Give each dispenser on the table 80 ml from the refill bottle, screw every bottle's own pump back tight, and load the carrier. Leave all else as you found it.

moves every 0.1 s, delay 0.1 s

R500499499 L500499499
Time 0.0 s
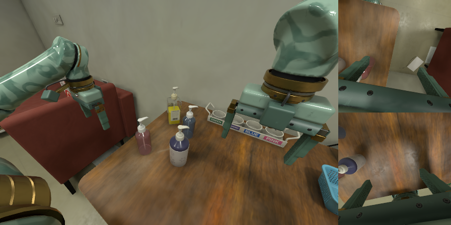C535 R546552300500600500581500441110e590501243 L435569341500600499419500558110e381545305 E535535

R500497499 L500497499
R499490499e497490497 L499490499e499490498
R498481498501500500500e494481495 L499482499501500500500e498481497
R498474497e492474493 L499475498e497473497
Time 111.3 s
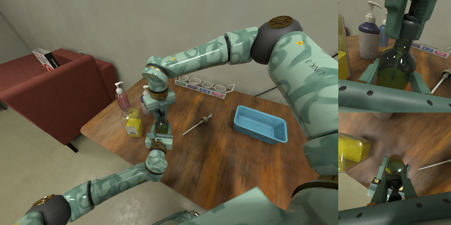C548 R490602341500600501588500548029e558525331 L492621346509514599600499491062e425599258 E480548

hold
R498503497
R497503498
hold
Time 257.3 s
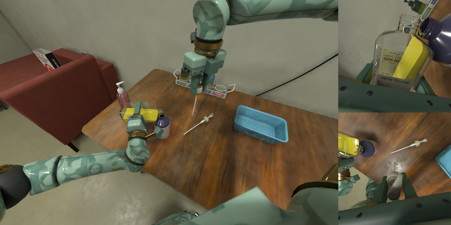C548 R524565340500600499589500545029e592503315 L469599350494502600513599499072e408577270 E480548

L501483499502500518500
L502484499502500517500e501486509
L502488499501499513500
hold
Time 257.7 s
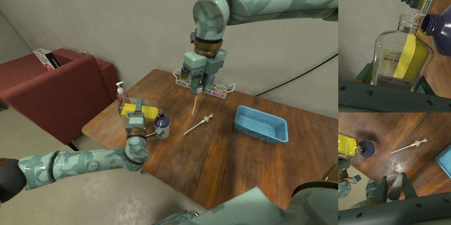C548 R524565340500600499589500545029e592503315 L469594349495499600490599501072e407572273 E480548

L501497500500500502500
hold
hold
hold
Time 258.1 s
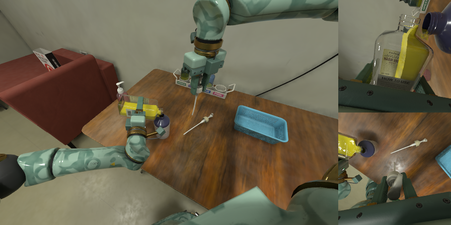C548 R524565340500600499589500545029e592503315 L470593350494499600486599501072e408572273 E480548

hold
hold
hold
hold
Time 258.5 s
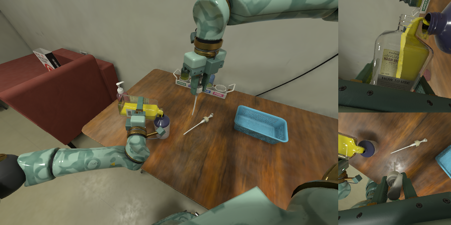C548 R524565340500600499589500545029e592503315 L470593350494499600486599501072e408572273 E480548

hold
hold
hold
hold
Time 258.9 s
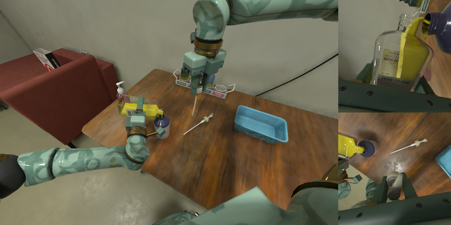C548 R524565340500600499589500545029e592503315 L470593350494499600486599500072e408572273 E480548

hold
hold
hold
hold
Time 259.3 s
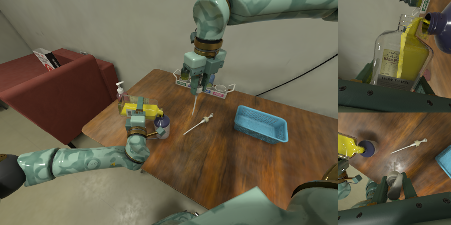C548 R524565340500600499589500545029e592503315 L470593350494499600486599500072e408572273 E480548

hold
hold
hold
hold
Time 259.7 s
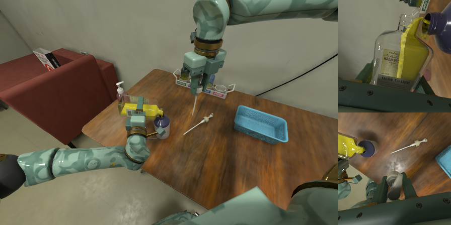C548 R524565340500600499589500545029e592503315 L470593350494499600486599500072e408572273 E480548

hold
hold
hold
hold
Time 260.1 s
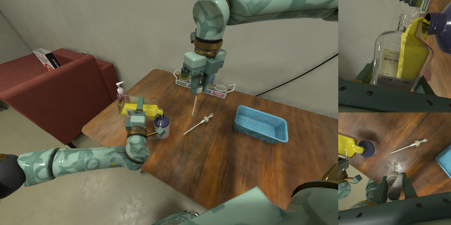C548 R524565340500600499589500545029e592503315 L470593350494499600486599500072e408572273 E480548

hold
hold
hold
hold
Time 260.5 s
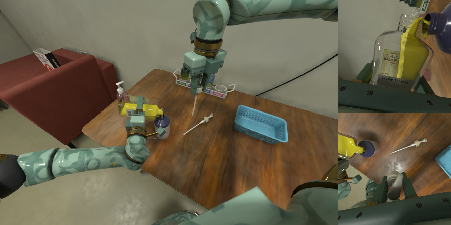C548 R524565340500600499589500545029e592503315 L470593350494499600486599500072e408572273 E480548

hold
hold
hold
hold
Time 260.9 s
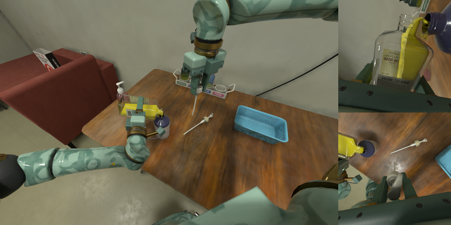C548 R524565340500600499589500545029e592503315 L470593350494499600486599501072e408572273 E480548

hold
hold
hold
hold
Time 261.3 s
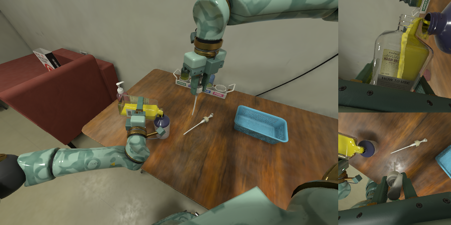C548 R524565340500600499589500545029e592503315 L470593350494499600486599501072e408572273 E480548

L501498499501500501500
L501496499501500503500
L501497499
hold
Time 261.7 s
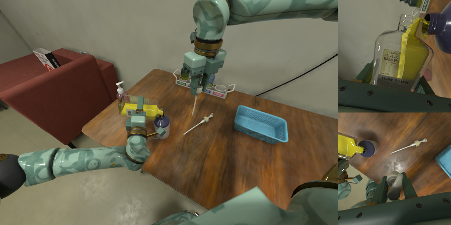C548 R524565340500600499589500545029e592503315 L470592349494498600483599501072e408571273 E480548

hold
hold
hold
hold
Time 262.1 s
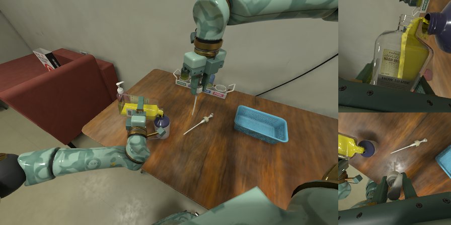C548 R524565340500600499589500545029e592503315 L470592349494498600483599501072e408571273 E480548

hold
hold
hold
hold
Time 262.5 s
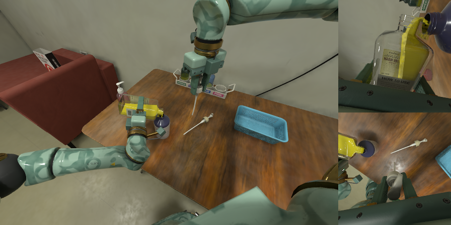C548 R524565340500600499589500545029e592503315 L470592349494498600483599501072e408571273 E480548

hold
hold
hold
hold
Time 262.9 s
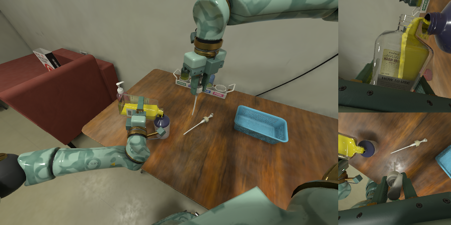C548 R524565340500600499589500545029e592503315 L470592349494498600483599501072e408571273 E480548

hold
hold
hold
hold
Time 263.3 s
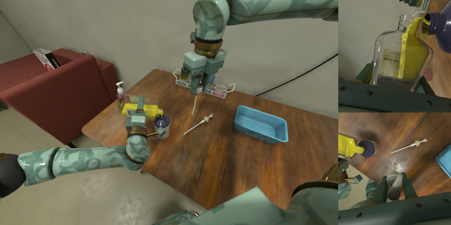C548 R524565340500600499589500545029e592503315 L470592349494498600483599501072e408571273 E480548

hold
L501497499501500501500
L501496499501501503500
hold
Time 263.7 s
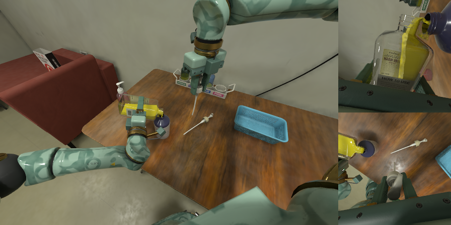C548 R524565340500600499589500545029e592503315 L470592349494497600483598502072e408571273 E480548

hold
hold
hold
hold
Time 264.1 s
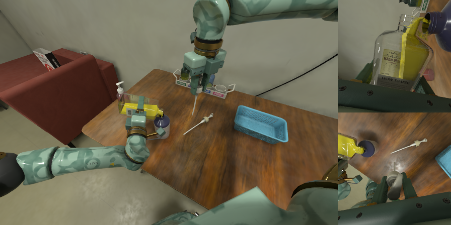C548 R524565340500600499589500545029e592503315 L470592349495497600481598502072e408571274 E480548

hold
hold
hold
hold
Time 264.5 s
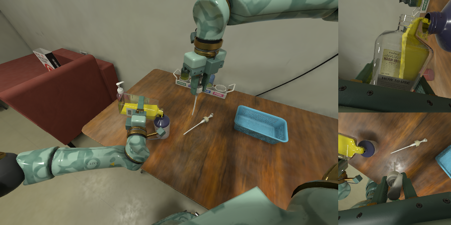C548 R524565340500600499589500545029e592503315 L470592349495497600481598502072e408571274 E480548

hold
hold
hold
hold
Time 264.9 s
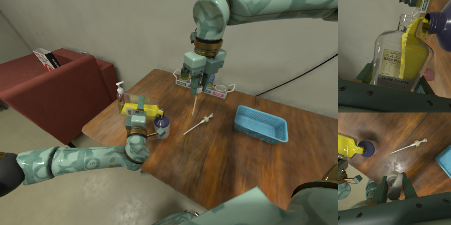C548 R524565340500600499589500545029e592503315 L470592349495497600481598502072e408571274 E480548

hold
hold
hold
hold
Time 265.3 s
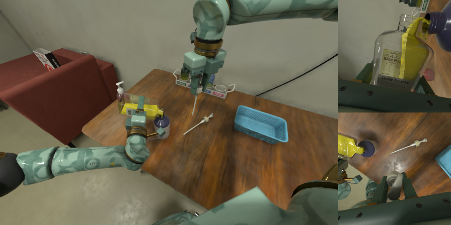C548 R524565340500600499589500545029e592503315 L470592349495497600481598502072e408571274 E480548

hold
hold
hold
hold
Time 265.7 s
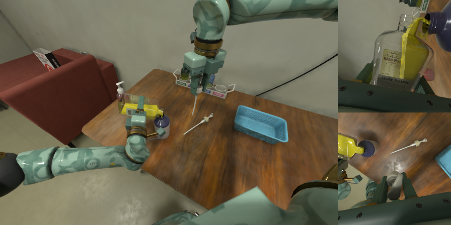C548 R524565340500600499589500545029e592503315 L470592349495497600481598502072e408571274 E480548

hold
hold
hold
L499502500500500496500
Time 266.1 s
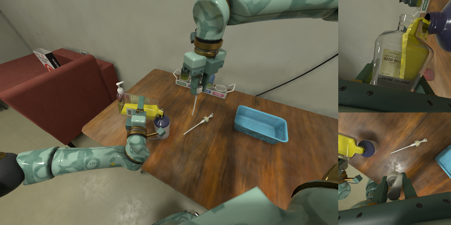C548 R524565340500600499589500545029e592503315 L470592349495497600481598502072e408571274 E480548

L498505500499499492500
L498508500499499489500
L498508499499500489500
L498506499499500492500
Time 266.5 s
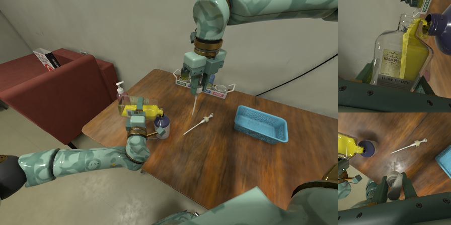C548 R524565340500600499589500545029e592503315 L470594350494499600490600501072e408573273 E480548

hold
L500500500500500499500
hold
L500500499500500498500
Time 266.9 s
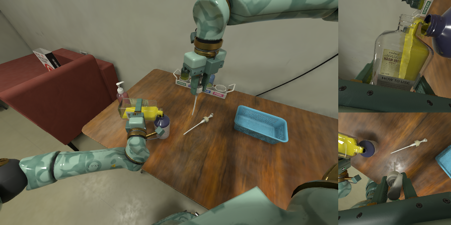C548 R524565340500600499589500545029e592503315 L469596350494500600498600500072e408574272 E480548

L500502499500500496500
L499507499499500490500
L498512500499500484500
L497516499498500478500
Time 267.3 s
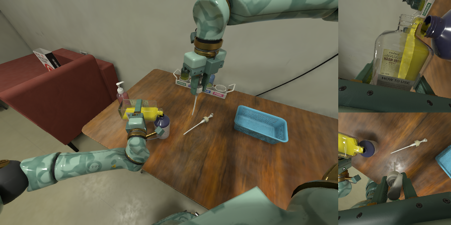C548 R524565340500600499589500545029e592503315 L469597350494501600505600499072e408576271 E480548

L496517499498501475500
L494516500498501473500
L492514500498500472500
L490512500498500472500
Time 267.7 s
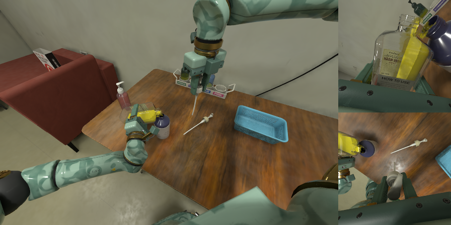C548 R524565340500600499589500545029e592503315 L467605350496506600544590496072e406582265 E480548

L490511500498500473500e492505489
L490510500498500473500e492504490
L492508500498500473500
L494506500498501473500
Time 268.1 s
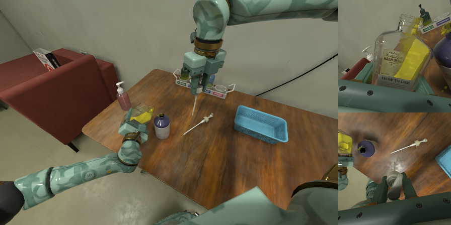C548 R524565340500600499589500545029e592503315 L463609350498510599573568494072e404584262 E480548

L495504500498501473500
L496503499498500473500
L496504499498499474500
L495506500499497476500
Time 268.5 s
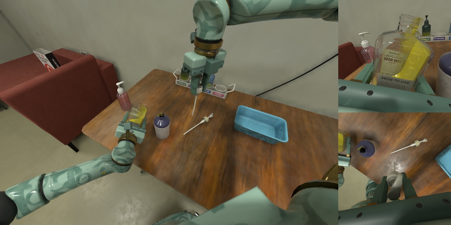C548 R524565340500600499589500545029e592503315 L461612350504513599594534492072e401587257 E480548

L492509500499494480500
L492512500500493485500
R498499500 L493513500500494490500
R490499500501499500500 L496511499500496495500
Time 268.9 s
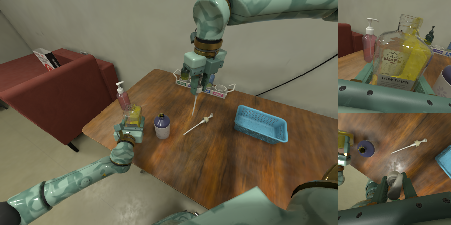C548 R524565340500600499589500545029e591503315 L458617351500514599600503500072e404593252 E480548

R479499501501498500500 L498507499500498498532
R464499503500496500500 L499504499
R452499505500494501500 L500501498
R446499505501493501500 L500499490
